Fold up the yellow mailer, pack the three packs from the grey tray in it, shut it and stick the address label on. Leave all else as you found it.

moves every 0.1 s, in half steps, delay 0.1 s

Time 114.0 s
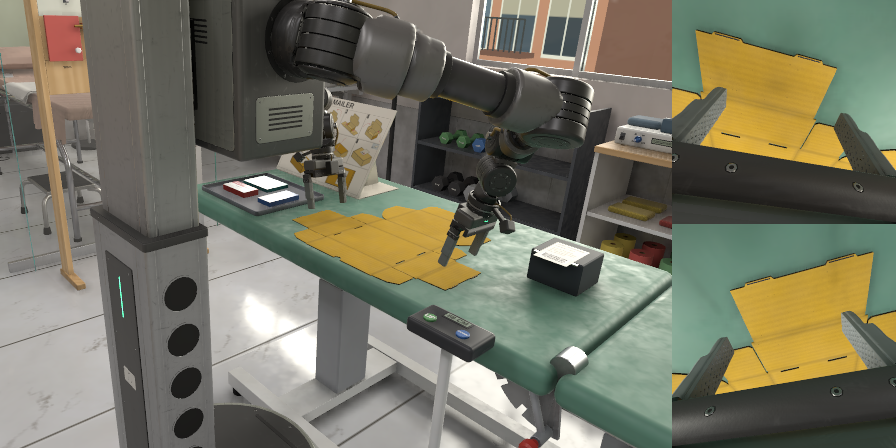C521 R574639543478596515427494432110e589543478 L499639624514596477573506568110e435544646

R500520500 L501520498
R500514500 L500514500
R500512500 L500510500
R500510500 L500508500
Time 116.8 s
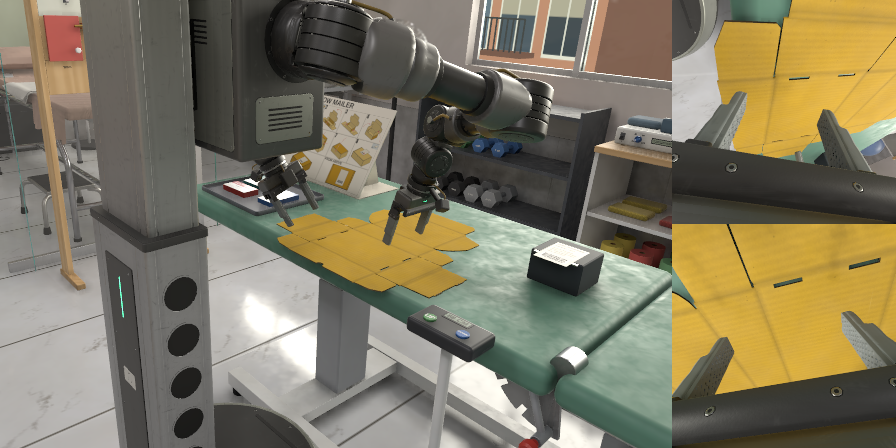C521 R544635566482597518427499432110e582546502 L484630577554583490570462561072e410565641

R480532525501500498500 L493498451508502481500e385600400
R481534521 L495500452508502481494e384602373
R486530514 L500518452509504476500e387602347
R495522506 L506538454510504472494
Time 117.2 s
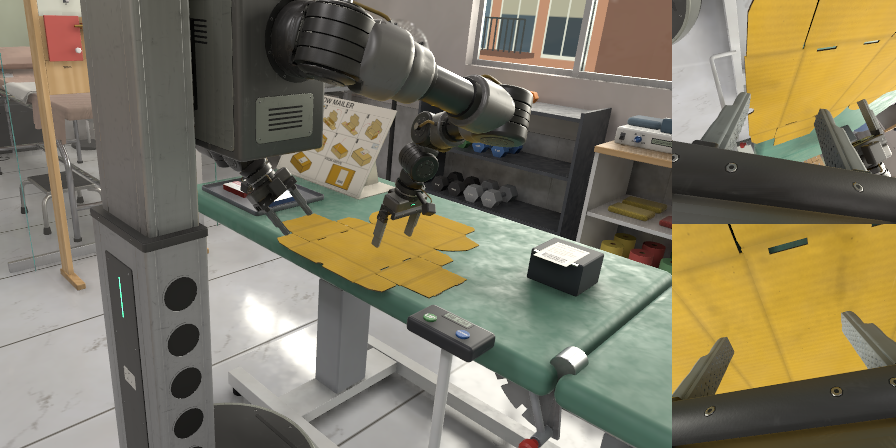C521 R539641572482597518427499432110e576550509 L482630565564576492566451557066e389586622

R502516501503500500500 L518560465513502472500
R502512501 L528576481511500473500
R501512498 L528564494508500481500
R500510500 L516532500
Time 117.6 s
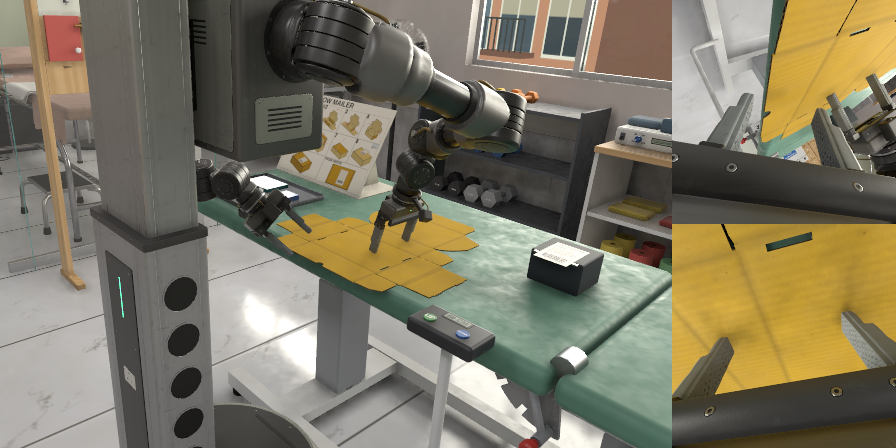C521 R538644573482597519427500432110e575553510 L485641557576564495557436552060e377598599

R500508500 L504510501
hold
hold
hold
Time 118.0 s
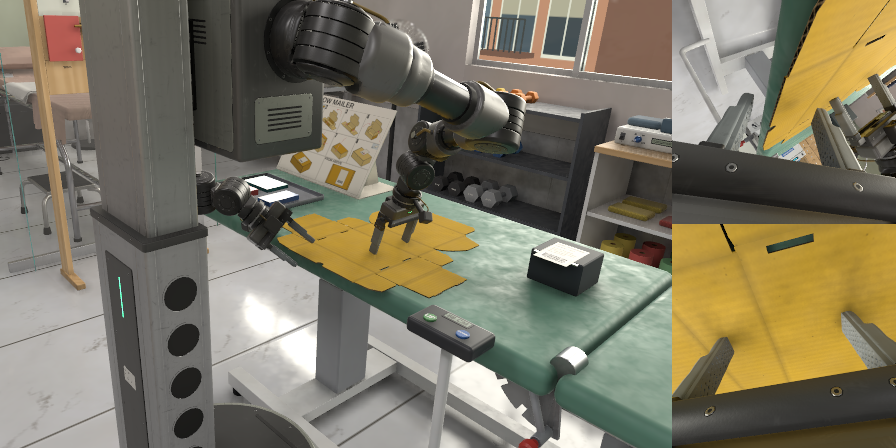C521 R538645573482597519427500432110e575553510 L486645557579561496554433551060e378599597

hold
hold
L503500503
hold
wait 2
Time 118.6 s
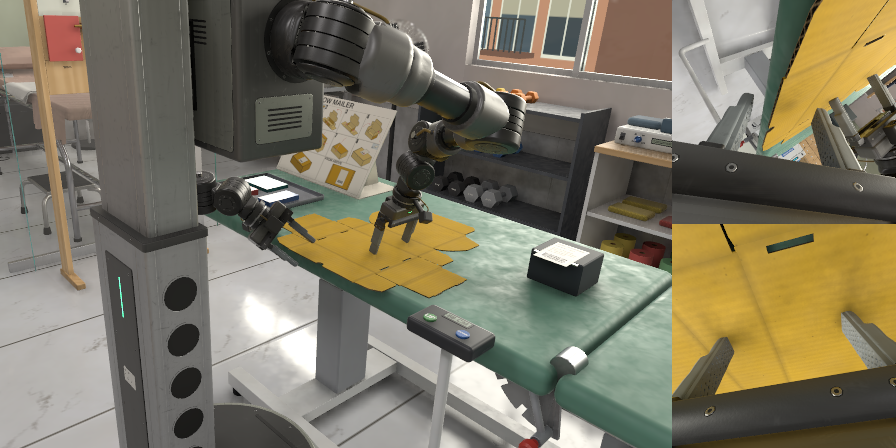C521 R538645573482597519427500432110e575553510 L487645557579561496554433551060e378599597

R500512500 L514500514
R500516500 L524498527500502500500
R500518500 L523482526
R500522500 L513468516
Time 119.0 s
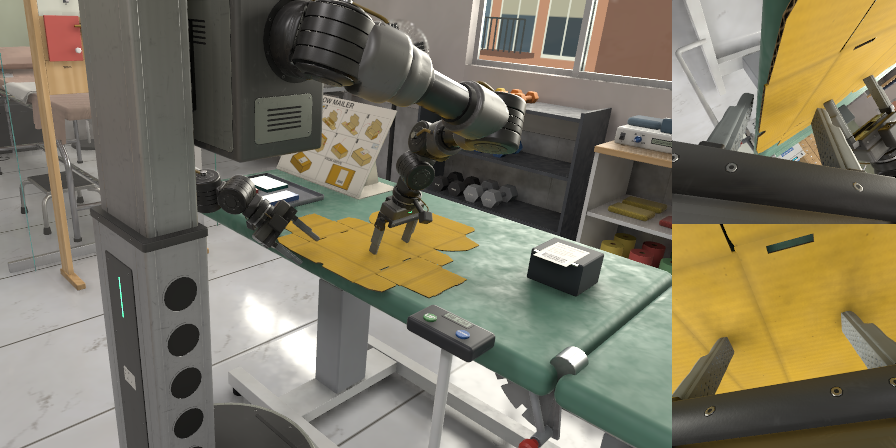C521 R538645573482597519427500432110e575553510 L489644561579561496554433550060e380599600

L514456511
L522454518499500502500
L531456525491500508500
L539458531483500515500
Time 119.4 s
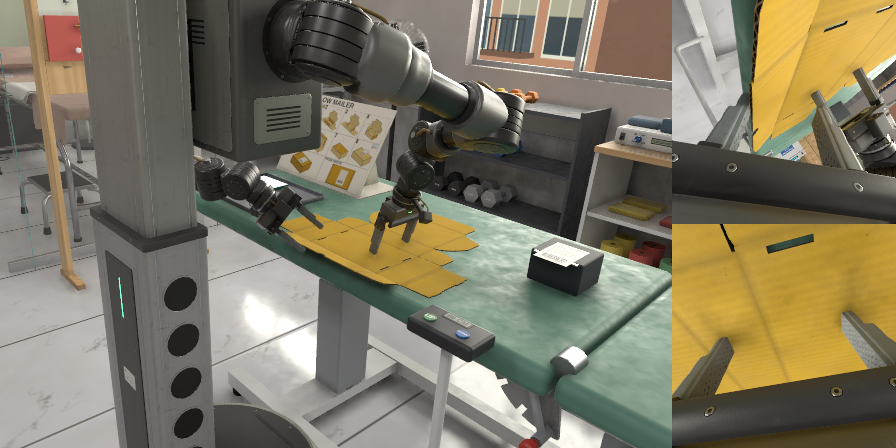C521 R538645573482597519427500432110e575553510 L491636562578562494556435551061e382597604

L544466535479500519500
L544478538480498522500
L546492542477498525500
L549502547475500528500e618418580
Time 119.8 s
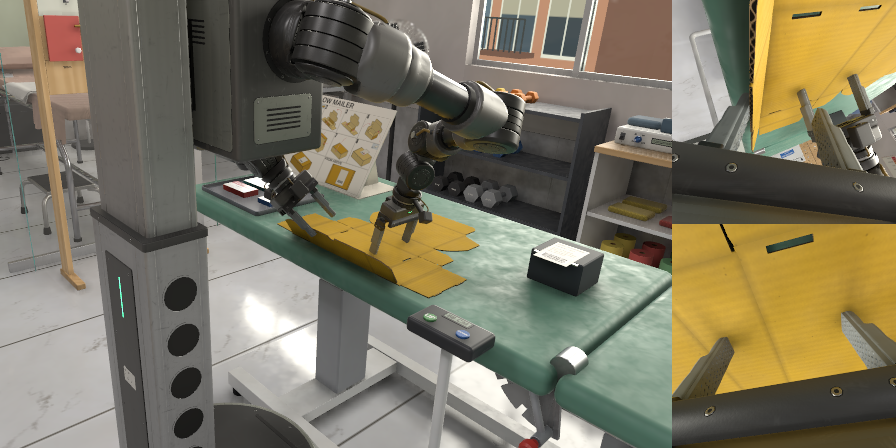C521 R538645573483597519427500432110e575553510 L498630568569571485564451559061e398587623

L545512546475500531500e600428558
L542520544475500531500e582446535
L535530539475500531500
L529532534476500530500
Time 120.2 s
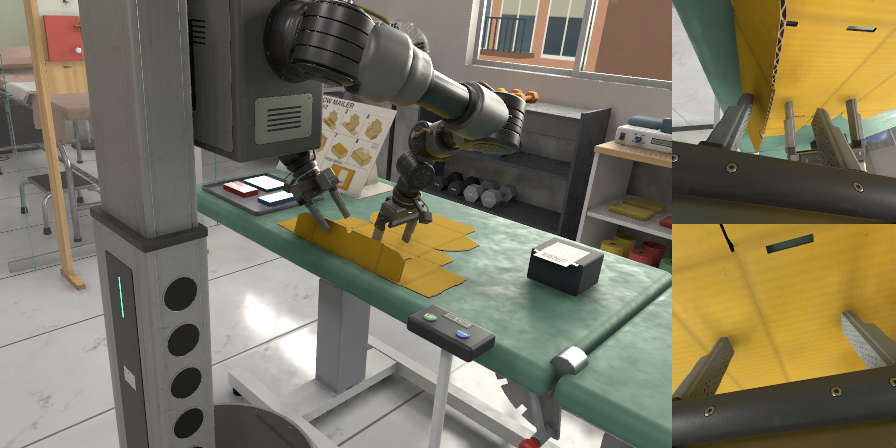C521 R538645573482597519427500432110e575553510 L506632575554579470571476566061e418573635

L520524524484498520500
L507510511495498509480
L481496485508500493500
L458490463518500481468
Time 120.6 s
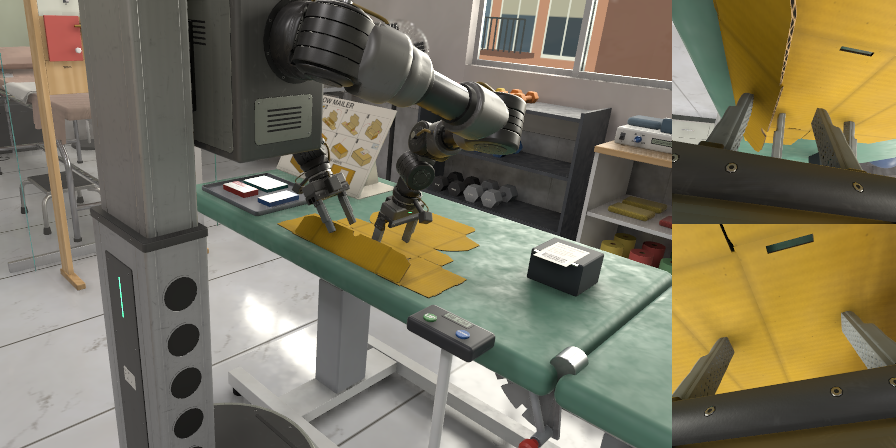C521 R538645573482597519427500432110e575553510 L509635578545582463573491568061e425570636

L450504454520500478500
L459520462520500478476
L465532467519500479500
L465540470518500481493
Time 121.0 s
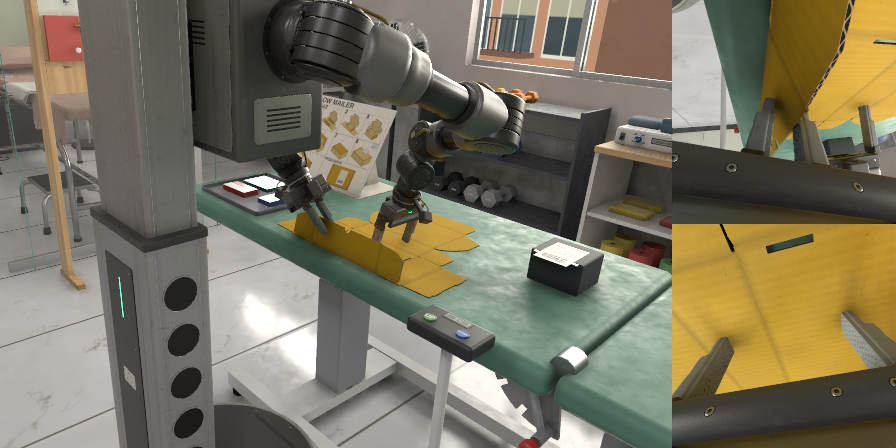C521 R538645573482597519427500432110e575553510 L499635570557578474570470565018e414577633

L479530481513498487500
L491512492
L500502500501500498500
hold
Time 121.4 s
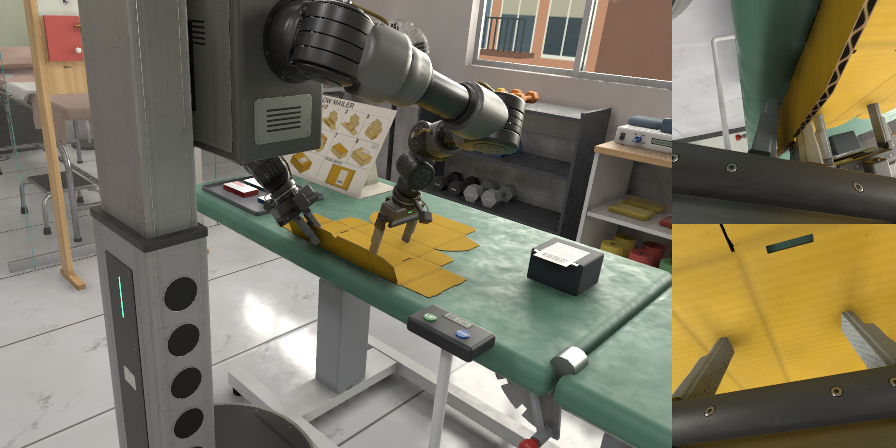C521 R538645573482597519427500432110e575553510 L495640566562576480567461563012e403585625

hold
L502502501500500500488
hold
hold
hold
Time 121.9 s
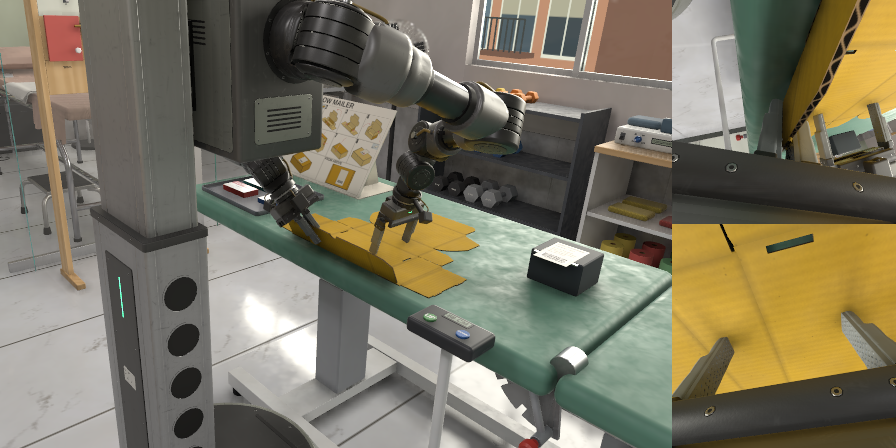C521 R538645573482597519427500432110e575553510 L496640566563575481567460562003e403586625

hold
L500502500
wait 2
R504500498
R508480496499500502500
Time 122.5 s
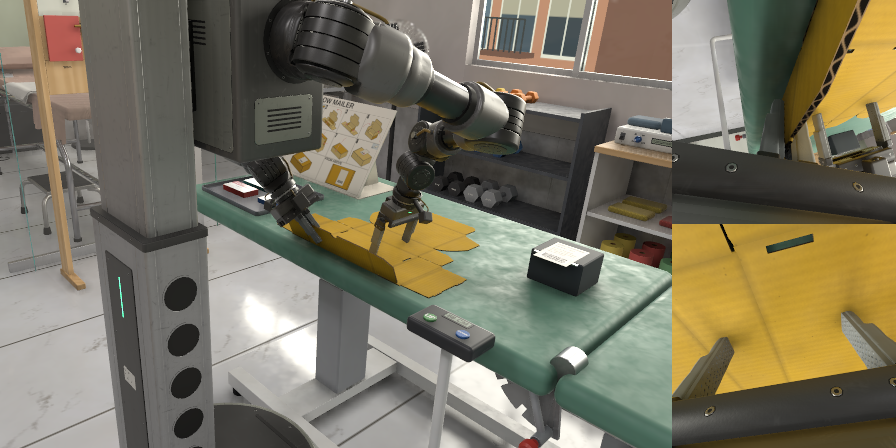C521 R538645573482597519427500432110e575553510 L496640566563575481567460562003e403586625

R511458496501510511500
R512446494505522522500
R512444494509532533500
R515448494510536539500
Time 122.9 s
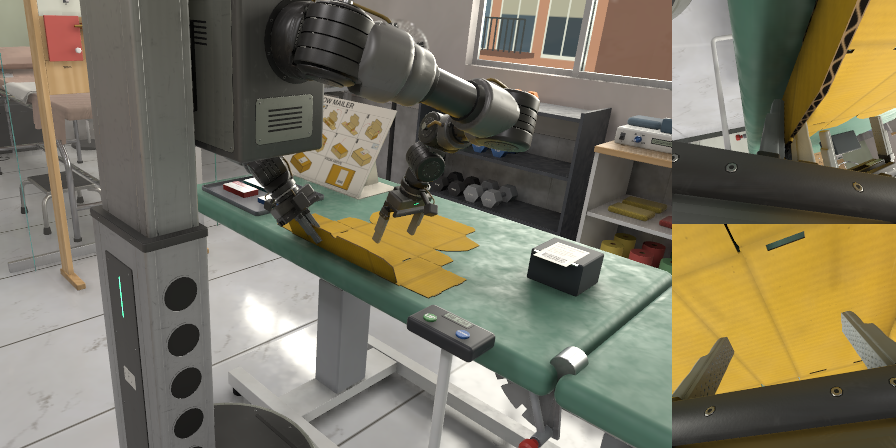C521 R541637572475594523421494439110e579551505 L496640566563575480568460562003e403585625

R519450495509538543500
R525452494509540543500
R531456494509540543500e518510417
R538462492512540543500e513512418
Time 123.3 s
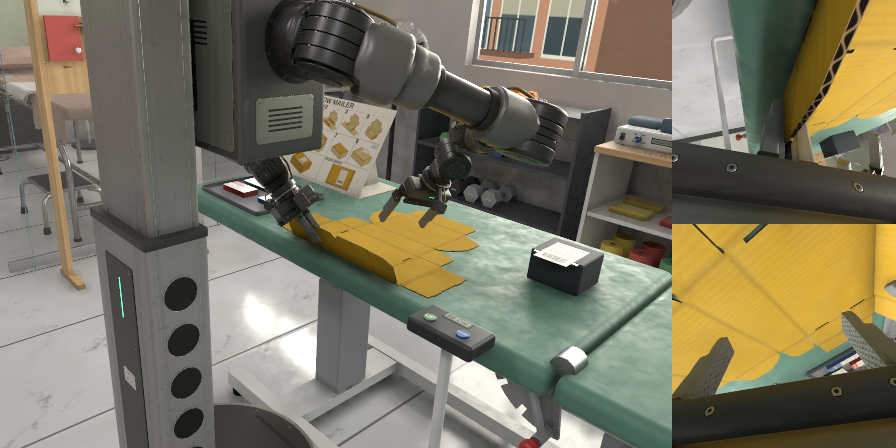C521 R545626571457582538412472462110e584552489 L496640566562575480568460562003e403585625

R545470492512538543500e506518420
R549478491509538543500
R550482492509540543500
R552486493510540542500
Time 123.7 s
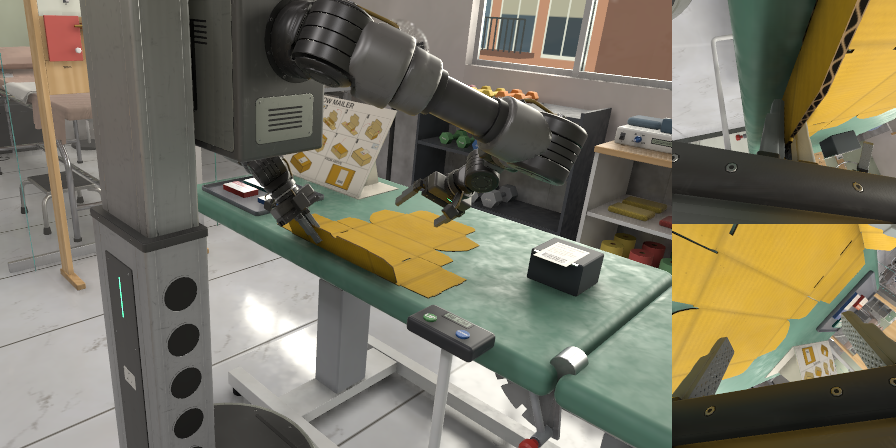C521 R554620570448565556417448483110e586555473 L496640566563575480568460562003e403585625

R550488492510540542500
R553488491510540542500
R553488491510540542500
R553490491510540542500
